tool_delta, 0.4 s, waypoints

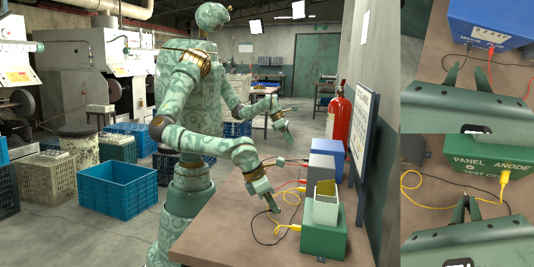R 232 449 883, 50 87 0, 2 -1 -100, 13. L 432 381 1427, 46 87 -18, -36 0 -93, 36. Base. Camera 510, 0 23 97, 100 0 0

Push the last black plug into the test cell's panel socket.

R519496518484500529487 L500500500500500500500 B500500500
